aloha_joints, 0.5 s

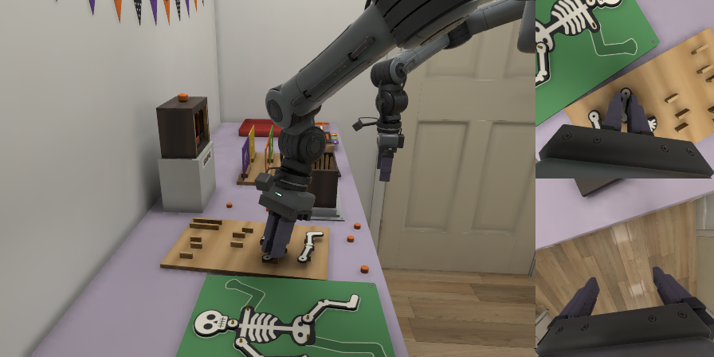R joints 71 4 -108 82 -68 -16 -47, 391 27 23, 0 1 -100, 57 -82 -1, 94. L joints 8 81 -43 100 -59 -34 7, 302 584 39, 2 34 -94, 100 -6 0, 15. Torso joints 574. Base. Camera -149 1039 441, 66 -65 -37, -70 -71 -1
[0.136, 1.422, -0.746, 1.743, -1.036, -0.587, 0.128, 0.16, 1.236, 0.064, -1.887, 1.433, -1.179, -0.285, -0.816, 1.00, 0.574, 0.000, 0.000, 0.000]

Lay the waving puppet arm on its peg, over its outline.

[0.132, 1.482, -0.734, 1.775, -1.059, -0.542, 0.186, 0.00, 1.236, 0.064, -1.887, 1.433, -1.179, -0.286, -0.816, 1.00, 0.574, 0.000, 0.000, 0.000]
